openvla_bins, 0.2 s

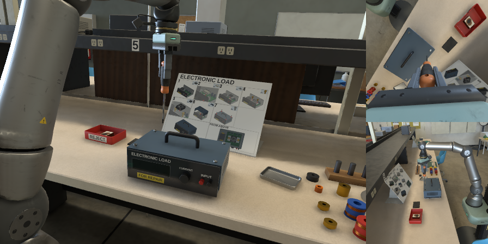R -58 -152 763, -6 95 30, -44 -29 85, 31. Base. Camera 388, 6 -95 -30

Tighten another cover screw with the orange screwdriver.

115 126 132 131 73 111 51 128 128 128
